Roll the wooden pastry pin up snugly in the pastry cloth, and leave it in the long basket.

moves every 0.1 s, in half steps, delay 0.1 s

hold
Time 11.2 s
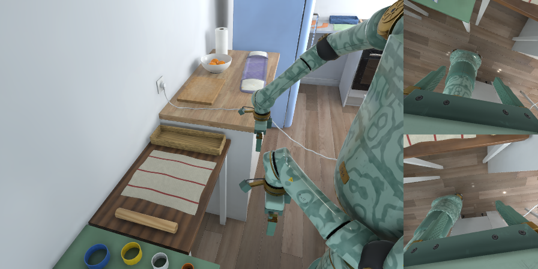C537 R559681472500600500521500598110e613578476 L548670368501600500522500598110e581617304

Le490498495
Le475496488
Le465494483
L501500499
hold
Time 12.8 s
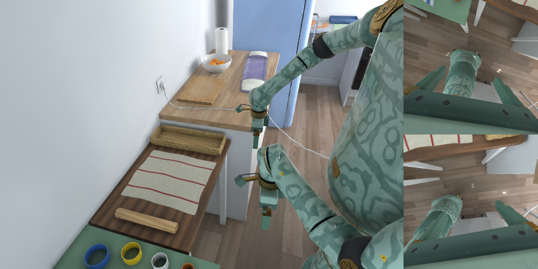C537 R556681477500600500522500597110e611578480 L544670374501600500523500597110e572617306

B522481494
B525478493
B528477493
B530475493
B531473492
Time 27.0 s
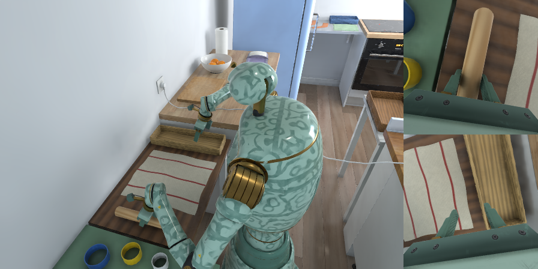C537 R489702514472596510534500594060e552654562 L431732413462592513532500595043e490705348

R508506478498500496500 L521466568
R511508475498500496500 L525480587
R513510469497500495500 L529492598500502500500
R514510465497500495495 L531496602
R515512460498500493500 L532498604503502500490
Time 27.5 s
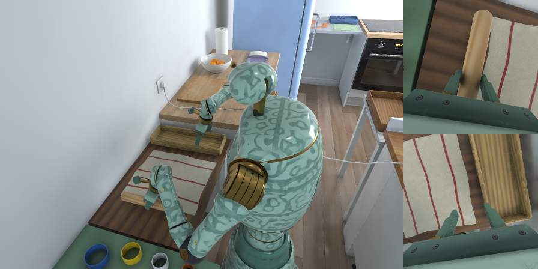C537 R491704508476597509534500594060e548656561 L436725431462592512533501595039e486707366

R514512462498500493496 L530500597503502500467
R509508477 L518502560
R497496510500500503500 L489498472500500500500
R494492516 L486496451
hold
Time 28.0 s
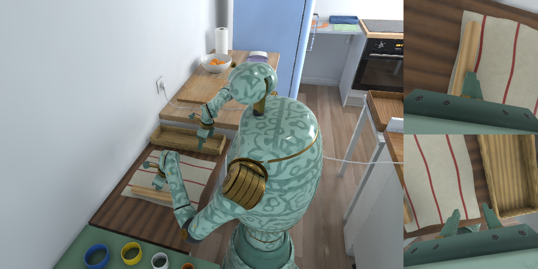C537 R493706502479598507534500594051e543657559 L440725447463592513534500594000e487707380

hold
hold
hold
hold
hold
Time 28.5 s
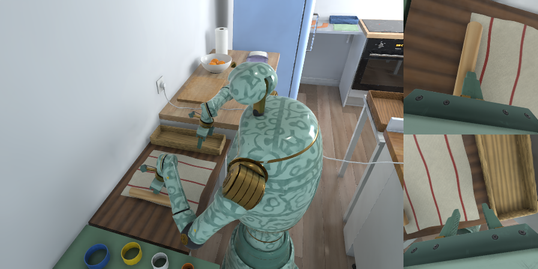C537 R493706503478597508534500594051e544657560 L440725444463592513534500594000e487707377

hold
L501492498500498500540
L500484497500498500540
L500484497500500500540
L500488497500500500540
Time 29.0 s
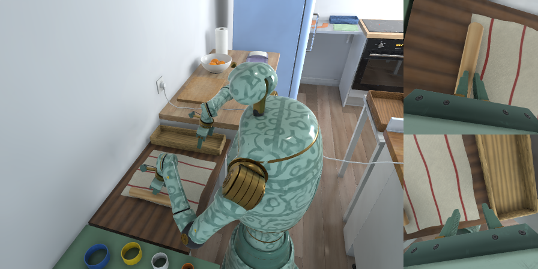C537 R493706503478597508534500594051e544657560 L440724443463592513533500594028e487707378

L500494494500500500540
L501496493500500500518
hold
L500498497
hold
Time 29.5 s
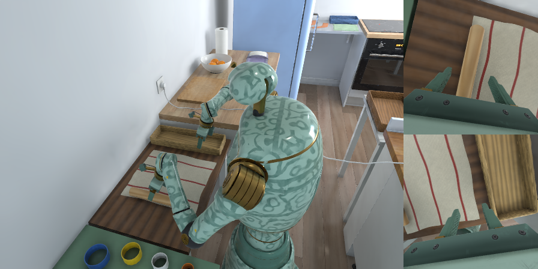C537 R493706503478597508534500594051e544657560 L440722442463592513533500594085e487707378

hold
hold
L501514498
L501530498500498500496
L500546497
L500554497498500499496
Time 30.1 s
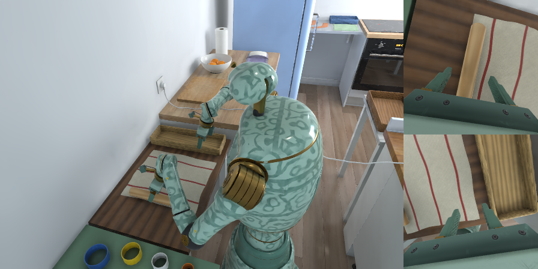C537 R493706503478597508534500594051e544657560 L440725442463592513532500595084e487708376

L501544498
L501528498
Le496498489
L501504498
L500500500
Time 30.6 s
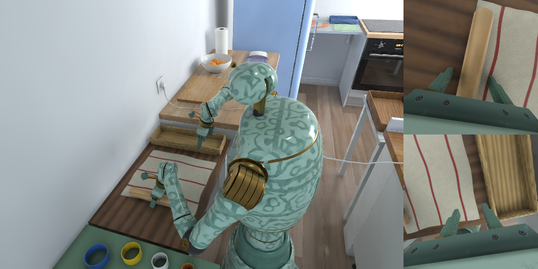C537 R493706503478597508534500594051e544657560 L439734441463592512532501595080e488708372

L500500500500500500460
L500498500500500500460
L500498500500500500460
L501498498500500500460
L501498498502500501490
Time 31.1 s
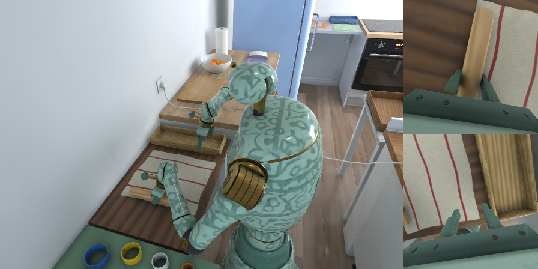C537 R493706503478597508534500594051e544657560 L439735441463592512532501595043e487708372

L501498498502500501490
L500498500500500500490
hold
hold
L501498498
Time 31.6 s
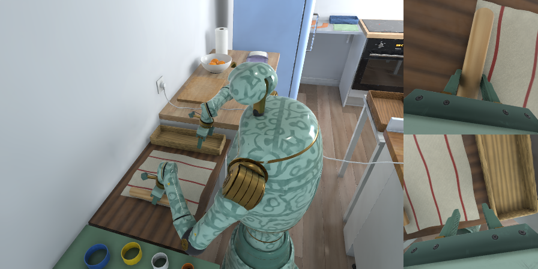C537 R493706503478597508534500594051e544657560 L439735441463592512532500595043e487708372

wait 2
R503500497 L502488501
R502500494501500498500 L502476504
R503502490500500497500 L505464515
R506504487 L510458532
R509506484498500496500 L517464554
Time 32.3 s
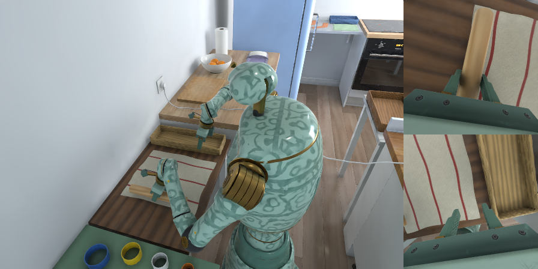C537 R493706502480598508534500594051e543657559 L440730443463592512532500595043e487708375

R510506479498500496500 L521476571
R509506477498500496500 L523494575
R511506475498500496497 L520508569500502500500e495486546
R509506477498500496500 L515524550
R509506477498500496496 L511532530502502501500
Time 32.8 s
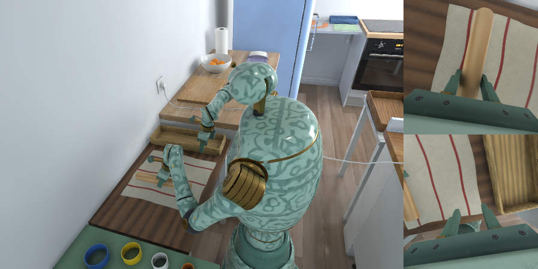C537 R496708496483598506534500594048e538658557 L445728461463592512533501594043e487705391

R507506480498500496500 L508530515
R506504484498500496496 L503522505
R505502488 L502514501
R504502493 L500508500501500498517
hold
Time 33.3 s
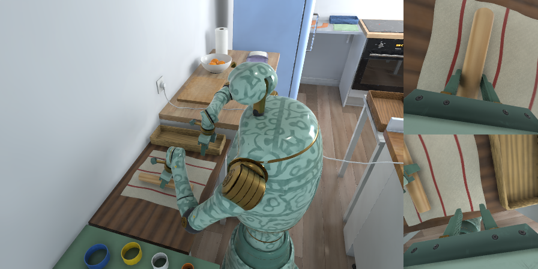C537 R497709492486599505534500594040e534659555 L446734464463592513533501594043e487705391

L501500498500500500500
hold
hold
R501498498
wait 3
R500502494 L497490500
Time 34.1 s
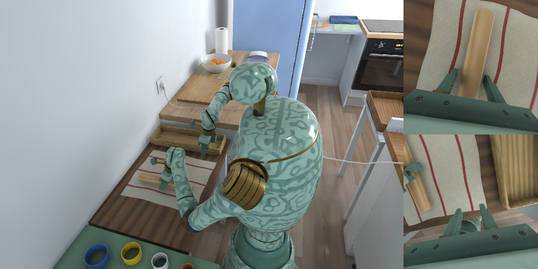C537 R497709492486599505534500594040e534659555 L446734464463592513533500594060e487705391

R499504486 L494480500
R495508475 L490466502
R493510462500500500495 L482456503
R487514444 L470452501500500503500
R482514429 L457458498500500503497e471478507
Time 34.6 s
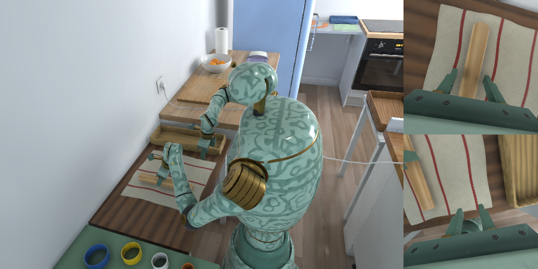C537 R497711487486599505534500594035e529660552 L444728464463592513533500594060e486704393

R475516413e421520430 L440468493502500504500
R470516403500500500496e420520418 L428480489502500507494
R469516400e426518411 L422486486504500508500
R469514400e435514410 L418490485503500508494
R469514400e446516406 L419496484504502508500
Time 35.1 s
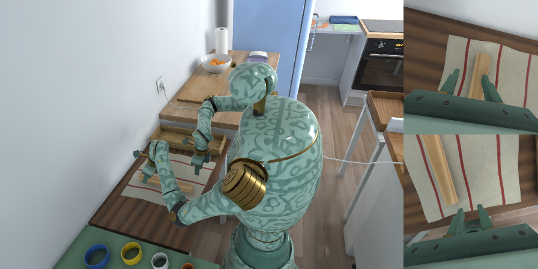C537 R490715465486599506534499594031e509664533 L428721463459590514533500594051e477697392

R468516399497500500496 L420504479504502511494
R468520399 L424514475505500512500
R468524402 L427520472504500511493
R469530410e486530412 L435524471504500511500
R471534420e496536418 L444522476504502511494
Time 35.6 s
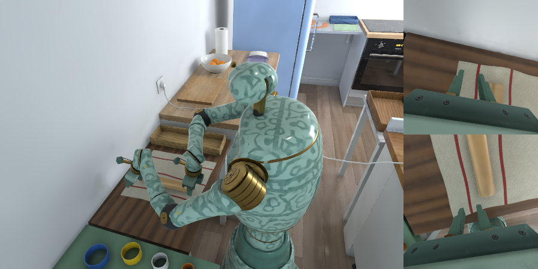C537 R480721436487599506535499594027e497668507 L405723456451585517533501594032e469691387

R480528441e502528439 L462518483
R487520460e502518460 L476510488502500504500
R494510482 L490504494
L498502499
R500498500
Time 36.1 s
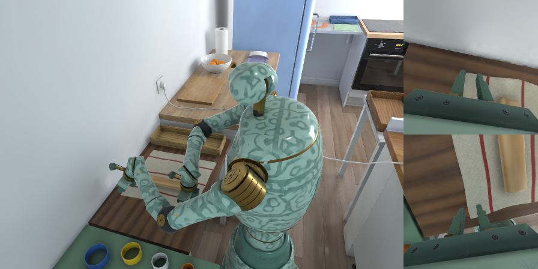C537 R476727425487599505535500594027e497674493 L397727452447583519534500594026e467690383

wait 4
L502500501
hold
hold
hold
R500502500 L501502498
R501508498 L501508498
R504516498 L501516498
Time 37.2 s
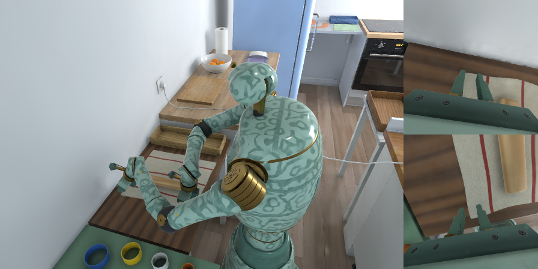C537 R476727425486599505534500594027e497674493 L397727453447583519534500594026e467690383

R505522497 L501520498
R505526497 L504524498
R507528495 L504526498
R507524495 L504524498
R505518497 L501516498
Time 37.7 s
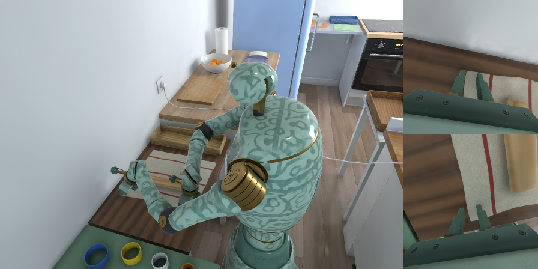C537 R477733424487599505534500594027e498678492 L398733452447583519534500594026e469692383

R503512500 L500510500
R502508501 L500506500
R500506500 L500506500
R499506502
R499506502
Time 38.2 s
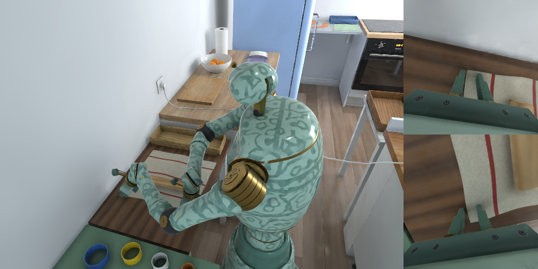C537 R478736423487599505534500594027e499679492 L398735452447582519534500594026e469692383

hold
R500504500
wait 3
R500504503 L500504500
L500504503
R500502506500500500493 L502504504500500500494
R502502507 L503504505
R503502508500500500486 L503504508498500499489
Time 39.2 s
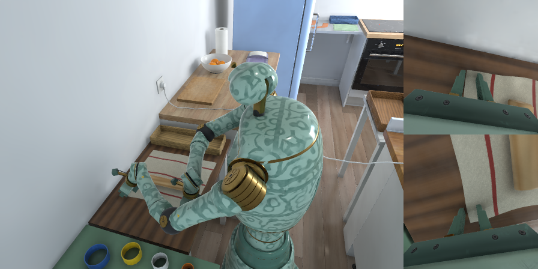C537 R478736424487599505534500594027e499679492 L398735452447582519534500594024e469692383

R502504507 L502506507498500499500
R502504507500500500494 L503506505500500500495
R502504507 L503504505
R502504507500500500495 L502506504498500499495
R502504507 L502506504
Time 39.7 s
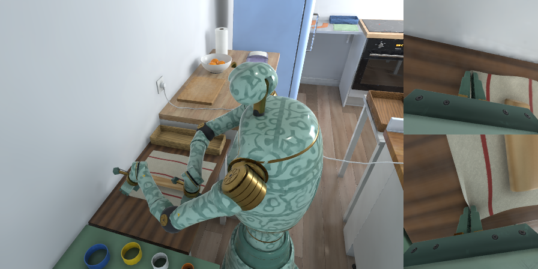C537 R479736425486599505534500594004e500679494 L398735454446582519534500594005e469692384

hold
hold
R500504503
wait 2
R502498507 L502498504
R504490511 L503490508
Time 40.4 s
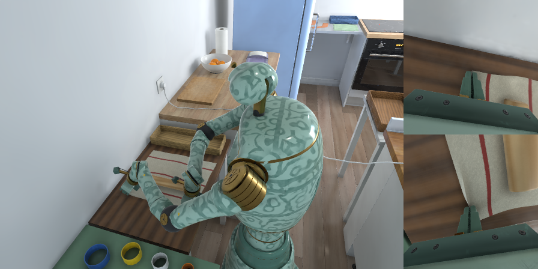C537 R479736426486599505534500594002e500679494 L399735454447582518534501594002e469692385

R507476516 L506478518
R510466522 L509466523
R512462529 L512460529
R513462534 L514462536
R513464537 L515466541
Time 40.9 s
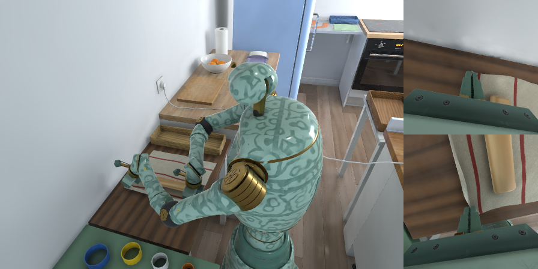C537 R481729432486599505534500594002e498675500 L401728460447583519534500594002e469691389

R516468540 L515468541
R518472541 L516472543
R518476544e508484543 L518476544
R516486545e513492543 L518486547502500501500
R518496544e516498543 L518496544
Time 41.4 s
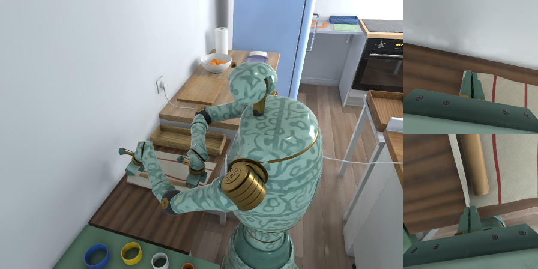C537 R485721443486599505534500594002e498669511 L405721472447583519534501594002e470687398

R518504541e519504540 L515504541
R514510539 L514510539
R511514533 L514514533
R509518526 L512516526
R510518519 L507518519
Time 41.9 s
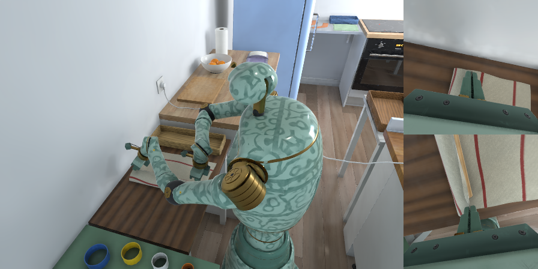C537 R488723453486599505534500594002e503670521 L408724482447583519534500594002e472684407

R507518514 L505518515
R505514510 L504514508
R503508505 L502508504
R502504501
hold
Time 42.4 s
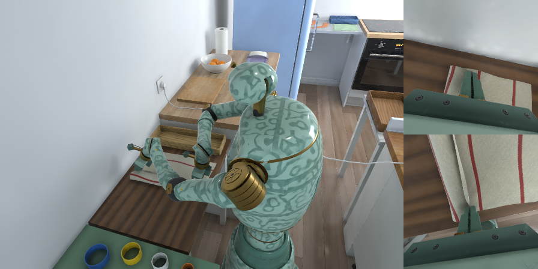C537 R490727456486599505534500594002e507673525 L409727485447582519534500594002e473683410

hold
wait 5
R503498503500500500512 L500500503500500500512
R504498508500500503500 L502500507500502500500
R505498515 L507496514
R507496516 L509494518
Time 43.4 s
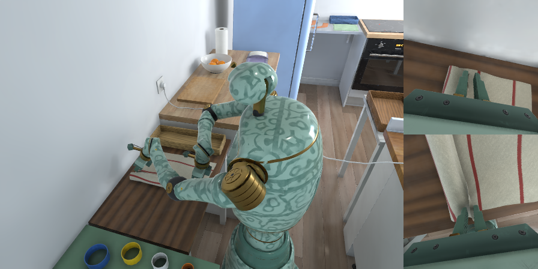C537 R490727456486599505534500594014e507673525 L409727485447583519534500594014e473682411

R507490514 L508490515
R505484512 L507484511
R504468514 L505468507503498497500
R503454524 L507456504504496493500
R499450544500500503500e514464539 L517458496508488481500e493490499
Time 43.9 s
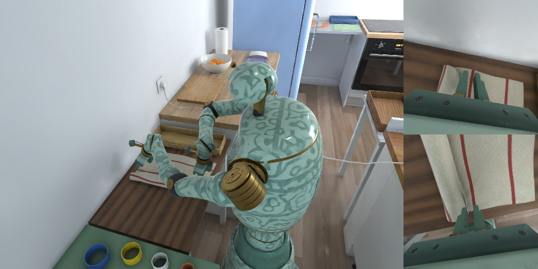C537 R491723460485599505534500594014e508670529 L411724489448583519534499594014e474680414

R498456564503500505509e534470555 L524472487512482471510e494496495
R494466584505500507500e554476569 L529488478517476462500
R494476597504500508515e574482573 L535500474520472454518
R494480603504500508500e587486574 L536504473523472451500
R493480604505500510508 L538504474523472451509
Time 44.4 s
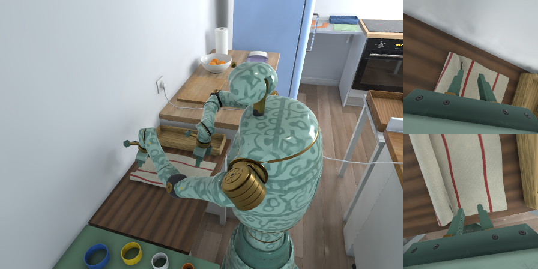C537 R490713478480598507534500594031e519662545 L417718485468592524515480597034e473681412

R491480603505502510500 L536502476522470450500
R491480603505502510509 L536500476522470450510
R494480603504500508500 L536500476522472450500
R494478603503500508508 L536500476522472453509
R493478601505500510500 L535498477522472453500
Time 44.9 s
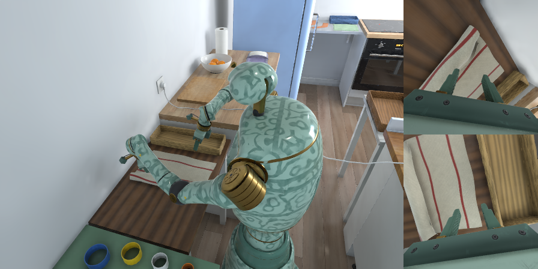C537 R488708506473596509534501594048e544657560 L427718479502592539477462590053e476687409

R493480601505500510508 L535498477522472450509
R492480599505500510500 L535498477522472450500
R492480590504500508508 L534496479523472451510
R495484567503500505500 L532494478523472451500
R498490543502500504500 L531494476522472450509
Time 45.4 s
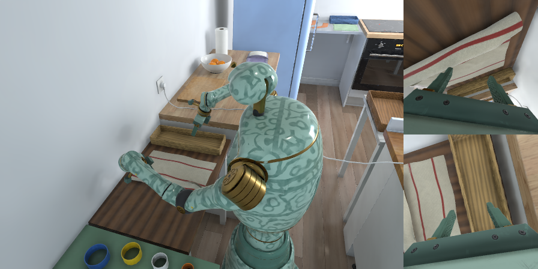C537 R486703531465593512534500594072e565650564 L436717474526575561439464570081e482695404

R499496520 L531494476520472452500
R499498507 L529494478522472453510
L528494479523472454500
L525498480522474456509
L520510483517480465500
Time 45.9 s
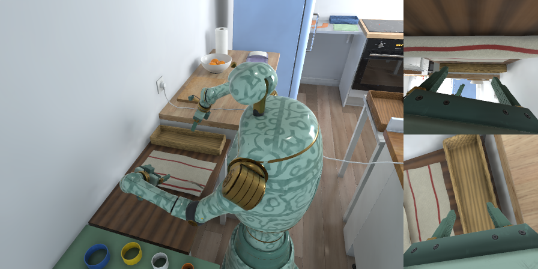C537 R485702537463592513534500594072e569649564 L443715468534547581412486545100e491705398

L515522489511486475500
L510526495506494487500
L504522498
L500512500
hold
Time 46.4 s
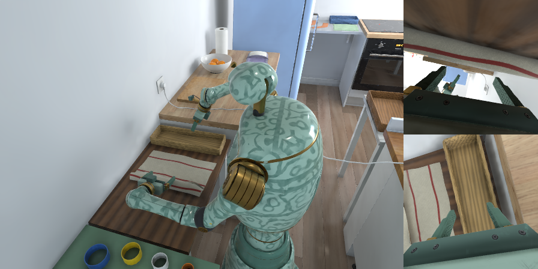C537 R485702537463592513534500594072e569649564 L446720465533532589406500534109e498709395

hold
hold
L501502498
L501508498
L501514498
L500516500
